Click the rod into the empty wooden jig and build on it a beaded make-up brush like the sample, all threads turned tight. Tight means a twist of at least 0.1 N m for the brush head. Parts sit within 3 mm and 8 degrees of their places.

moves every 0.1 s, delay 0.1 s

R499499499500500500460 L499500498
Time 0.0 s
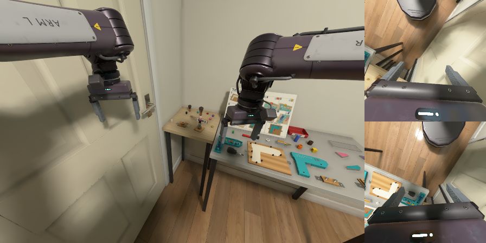C532 R553574336500600500401500487110e592499271 L447557345500600500401500487110e437496269

R505498498501500499460 L504497494501502499500
R515497497504500498460 L512494488502504498500e492493488
R527494496507501496460 L522488479503507496500e487488477
R540491494509501494460 L532483470504511495500e481488472
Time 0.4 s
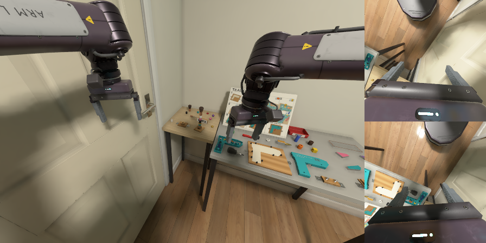C532 R558573336502600504401503487083e595499268 L451555342502600502400502492110e435495265

R547489494511501493460e516500470 L536481465505512494500e477492474
R549489495512501492469e514500465 L538482465506513493500e476497478
R549489495512502492500e516505467 L537482466506513493500e478499481
R549489495511502492500e514505466 L537481466506513494500
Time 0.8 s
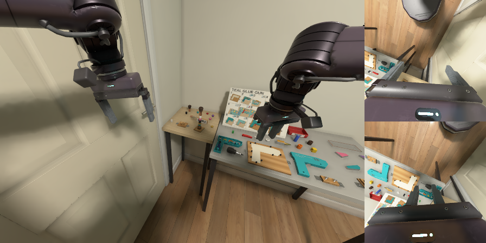C532 R578569334513597520402515490030e602499255 L467547328512599509401511511110e425491254

R550489495512501492500e511505465 L535482468506512495500
R550488495512501492500e513510466 L531484471506510495500
R550488495512501492500e515516469 L524487478504508496500e490504500
R550488495512502492500e513517469 L515491485503506497500e495503502
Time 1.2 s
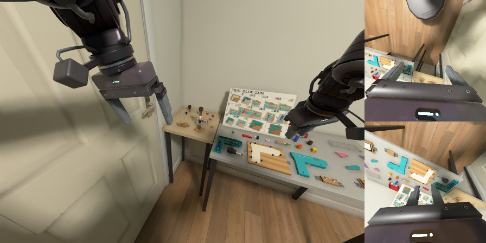C532 R600564333524590537404527496030e609504239 L482540315521597515406516529110e417491247

R549487495512502492500e509516468 L508496492
R549487494512501492500e508518468
R550487493512501492500e507520469
R550487494512501492500e505520471
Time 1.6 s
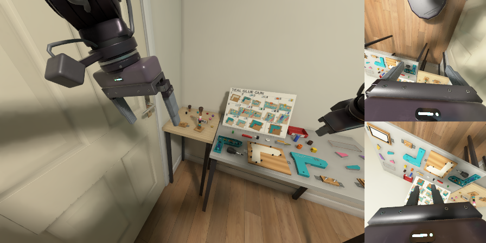C532 R622559330534579552407537503030e614512225 L485538312523596516407517533110e415492247

R549486494513502492500e503520472
R549486493513502493500e507528476
R545487493511501494500e509530481
R539489495510501494500e505523485
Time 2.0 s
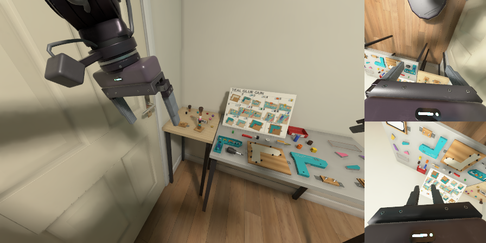C532 R644554328542564564412545513030e617522212 L485538312524596516407517533110e415492247

R529491496508501495500
R518493496505500497500
R509495497502500498500
hold
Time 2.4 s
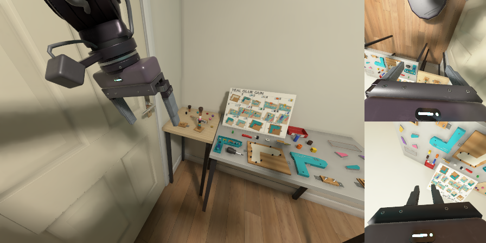C532 R656551327546554570415549518030e617530206 L485538312523596516407517533110e415492248

hold
hold
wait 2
R498498498 L499499497
hold
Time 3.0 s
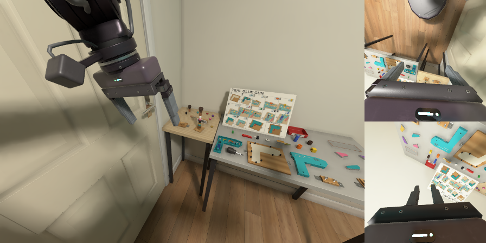C532 R656551327546554570415549518030e617530206 L485538312523596516407517533110e415492247

hold
R499499498501500500500
hold
hold
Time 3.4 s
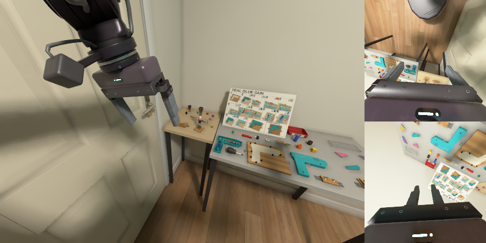C532 R656551327546554570415549518030e617530206 L485538312523596516407517533110e415492247

B501498505
B502494513
R499499500 B502491521
B503487528
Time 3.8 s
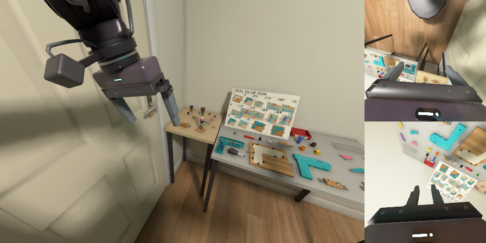C532 R656550327547554570415549518030e617530205 L485538312524596516407517533110e415492248

B505484536
B506480544
B507478551
B508475557
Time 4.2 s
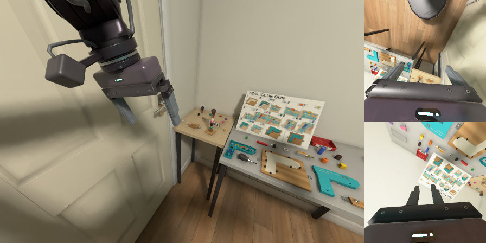C532 R656551327546554570415549518030e617530206 L485538312523596516407517533110e415492248

B509473562
B510471567
B510469571
B511468575
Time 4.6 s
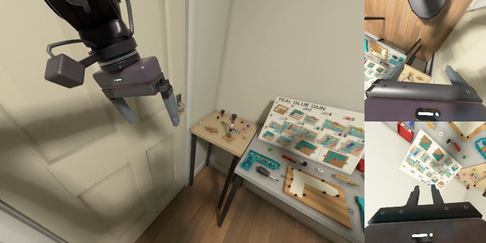C532 R656551327546554570415549518030e617530206 L485538312523596516407517533110e415492248

B512467578
B512466580
B512465581
B512465581
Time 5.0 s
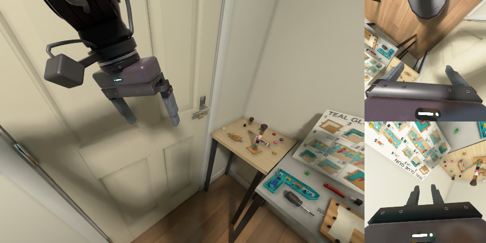C532 R656551327546554570415549518030e615530202 L485538312523596516407517533110e414492250

B512465580
B511466578
B511467576
B511469573
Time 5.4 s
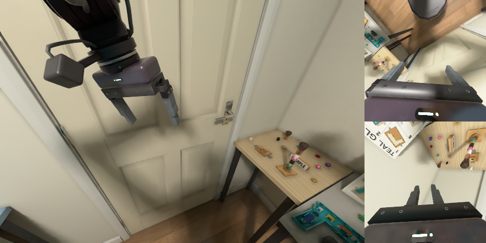C532 R656551327546554570415549518030e615530202 L485538312523596516407517533110e414492249

B510470568
B509472564
B508474559
B508477553
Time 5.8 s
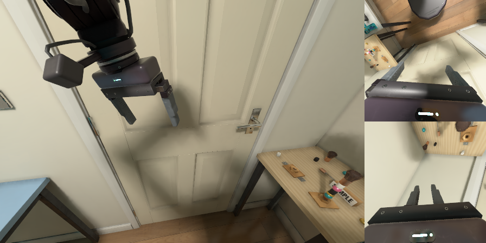C532 R656551327546554570415549518030e617530206 L485538312523596516407517533110e414492247

B506480546
B505483540
B504486532
B503489524
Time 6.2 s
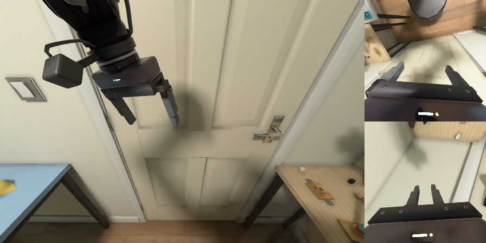C532 R656551327546554570415549518030e617530206 L485538312523596516407517533110e414492247

B502493516
B501497508
hold
hold
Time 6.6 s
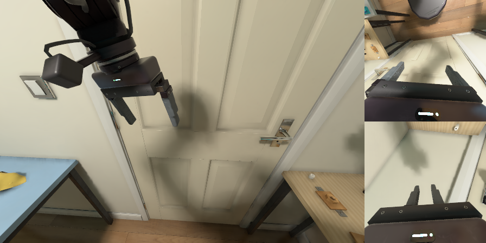C532 R656551327546554570415549518030e617530205 L485538312523596516407517533110e414492247

hold
hold
hold
hold
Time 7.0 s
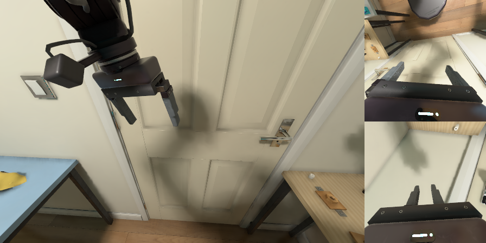C532 R656551327546554570415549518030e617530206 L485538312523596516407517533110e415492247

hold
R499500498
R504508496498500502500
R509518493496500505500
R515531489493499509500
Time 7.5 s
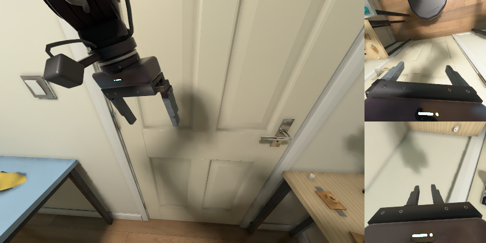C532 R657552326546555570414548518030e617531206 L485538312523596516407517533110e415492247

R519540485490499512500
R521545484490499512500
R521546484490499512500
R520546484490499512500
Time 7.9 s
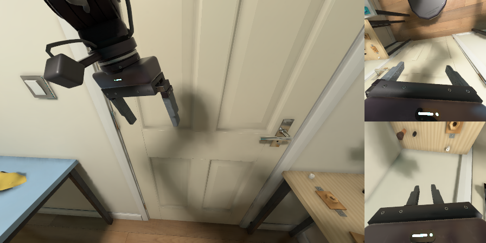C532 R665569321535571562407536511030e619532207 L485538312523596516407517533110e415492247

R519547484490500511500
R519547485490500511500
R518547486490499511500
R518548486491499510500
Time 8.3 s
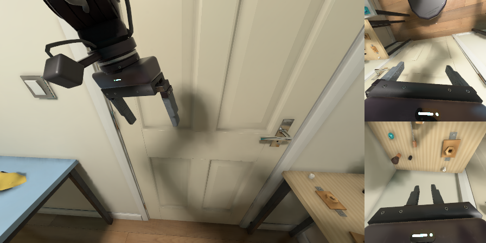C532 R675593314518586548402517505030e624533217 L485538312523596516407517533110e415492247

R517547486492500509500
R514542488493500508500
R511536490494500507500
R508526492495500505500
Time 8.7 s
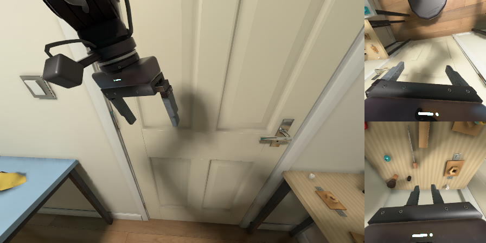C532 R682612309506592539400505503030e627537226 L485538312523596516407517533110e414492247

R504516495497500502500
R501506497
R500500498
R499498499500500500500
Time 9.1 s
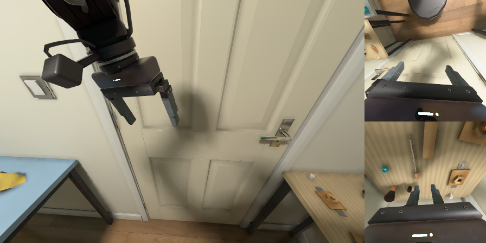C532 R684621307501594534400500503030e628539231 L485538312523596516407517533110e414492247

hold
hold
hold
hold
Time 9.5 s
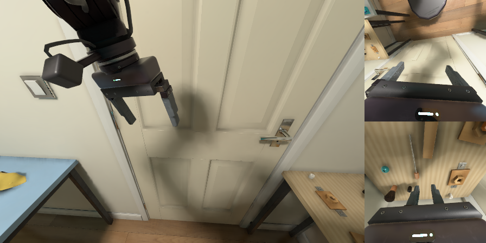C532 R684620307501594534400500503030e629539232 L485538312523596516407517533110e414492247

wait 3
R503505495500501500492
R507512492
R508515490500501500500
R507515490500502500500
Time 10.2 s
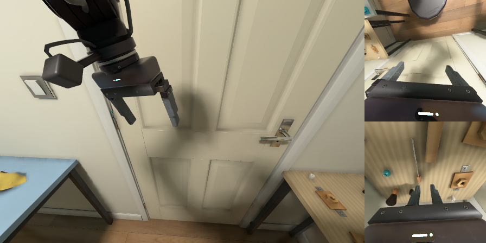C532 R687625304501594534400500504022e629541232 L485538312523596516407517533110e414492247

R506514491
R506513492
R505512494
R503511495500501500500
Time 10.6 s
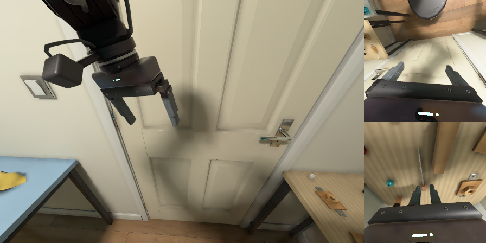C532 R690631301502594534400500505022e629542233 L485538312523596516407517533110e414492247

R502510496
R501509496
R500507497
R500505499
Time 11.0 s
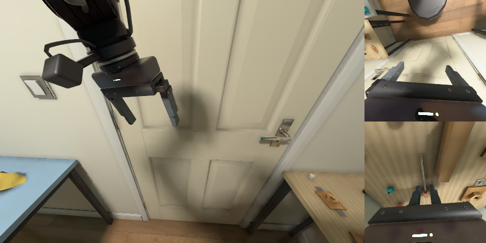C532 R691636300502594534400500506022e630544233 L485538312523596516407517533110e414492247

R499503499
hold
R499503499500500500500
hold
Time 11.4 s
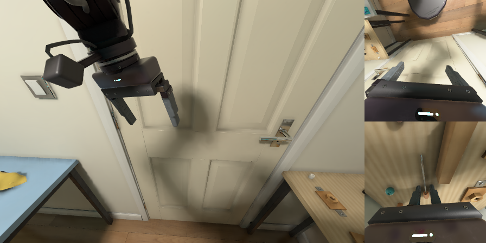C532 R691636300502594535400500506022e630545233 L485538312523596516407517533110e415492247

R499503499500500500478
hold
hold
hold
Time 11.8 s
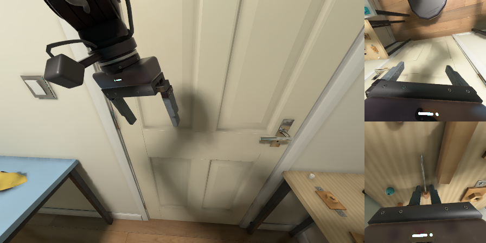C532 R691636300502594535400500506010e630545233 L485538312523596516407517533110e415492248

hold
R499503500
R499501500
R497493503500497497500
R495483507500493492500
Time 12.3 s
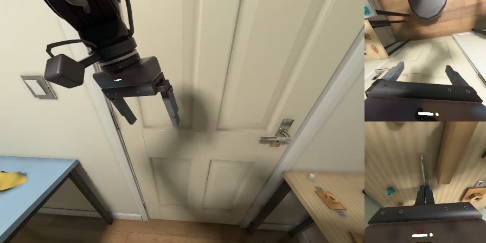C532 R691636300502594535400500506002e630545233 L485538312523596516407517533110e415492248

R492476511500487486500
R488476515500483482500
R487480517500481480500
R488484517499481480500
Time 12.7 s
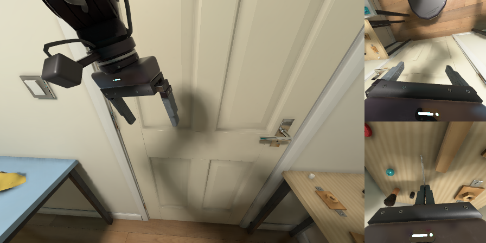C532 R688628305514592536403519488002e628539228 L485538312523596516407517533110e414492247

R488486516497481480500
R488488515496481479500
R488488514496482479500
R487488514495483479500
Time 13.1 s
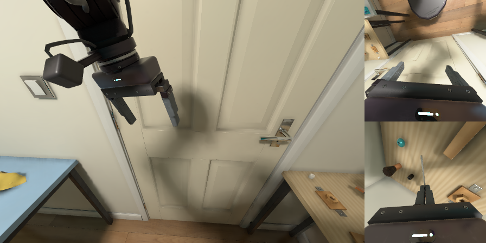C532 R682622313533586539424549457002e625532225 L485538312523596516407517533110e414492247

R487488512494483478500
R487490512493483478500
R487491511492484479500
R487491510491485479500
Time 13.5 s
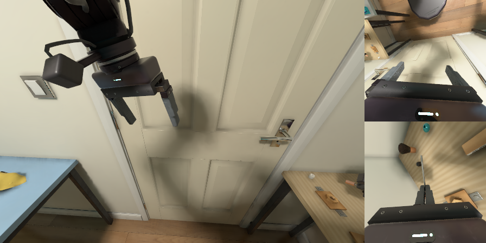C532 R678618319548577541453563438002e624529226 L485538312523596516407517533110e415492247

R487491508490486478500
R487492507490487478500
R486493506489487478500
R486494504488487478500
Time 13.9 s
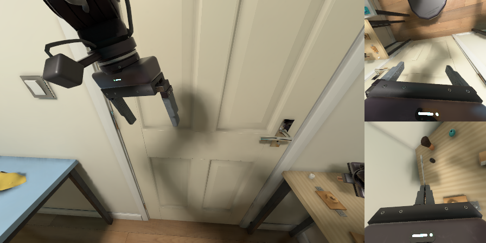C532 R672614323563565542490561421002e624526229 L485538312523596516407517533110e415492247

R486495501487489478500
R486496498486490478500
R486498494486490478500
R486500489486491478500
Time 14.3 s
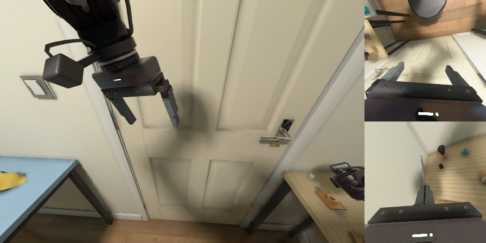C532 R666612324575551543523541412002e624525235 L485538312523596516407517533110e415492247

R484504480485493478500
R485508470486494479500
R489511464490496485500
R492512463494498491500
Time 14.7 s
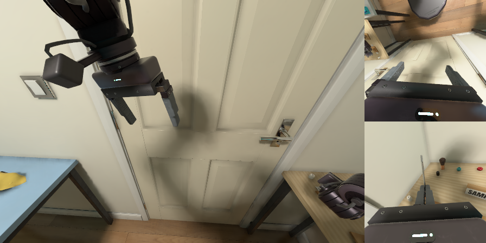C532 R659615316584534543542509410002e624524242 L485538312523596516407517533110e415492247

R495510470497499496500
R498506481
R500502491500500500500
hold
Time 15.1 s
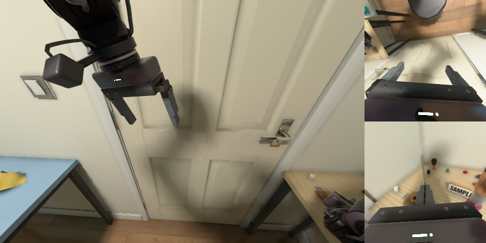C532 R657619304585530543545501411002e620518251 L485538312523596516407517533110e415492247

hold
hold
hold
hold
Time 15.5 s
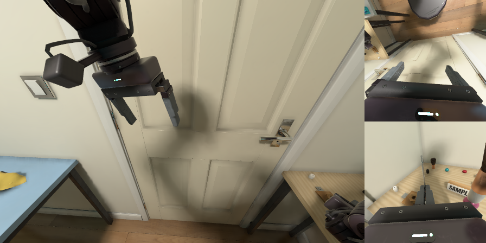C532 R657619303585530543545501411002e619518252 L485538312523596516407517533110e415492247

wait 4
R498500507
R497500515
R497500518500501499500
R497501517
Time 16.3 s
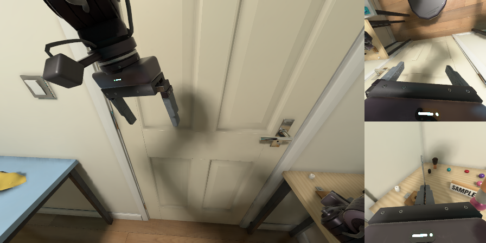C532 R657620307585530543545500410002e624524246 L485538312523596516407517533110e415492247

R497502514
R498503511500500500500
R498504507
R498505503
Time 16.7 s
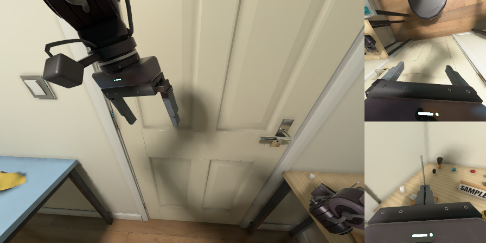C532 R656621313586529542544500410002e627531245 L485538312523596516407517533110e415492247

R499505501
R500505500
R500503499
hold
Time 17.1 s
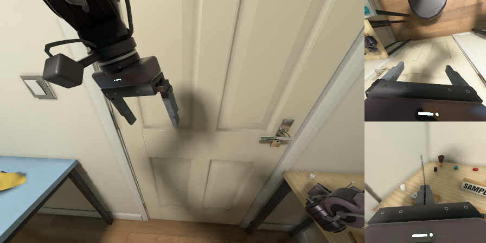C532 R656624314586529542544500410002e627533247 L485538312523596516407517533110e415492247

hold
hold
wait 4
R500502499
R500506499
